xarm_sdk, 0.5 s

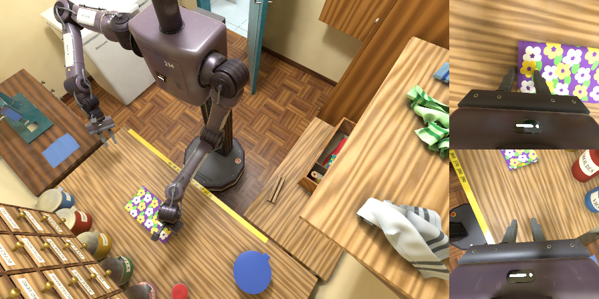R 418 -258 981, 37 41 -83, 89 -42 18, 29. L 577 211 862, 29 -5 -96, -5 -100 4, 41. Base. Camera 481 486 1879, -33 -25 -91, -54 84 -4
right.set_servo_cartesian([417.6, -257.6, 981.0, 167.7, -31.3, 71.0])
right.set_gripper_position(222)
left.set_servo_cartesian([576.6, 211.1, 862.4, 177.8, -17.0, -2.4])
left.set_gripper_position(316)
base.move(0.0, 0.0, 0.0)

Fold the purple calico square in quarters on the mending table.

right.set_servo_cartesian([417.7, -257.6, 981.0, 167.7, -31.3, 71.0])
left.set_servo_cartesian([576.4, 211.8, 859.3, 177.8, -17.0, -2.4])
base.move(-0.1, 0.2, 0.0)
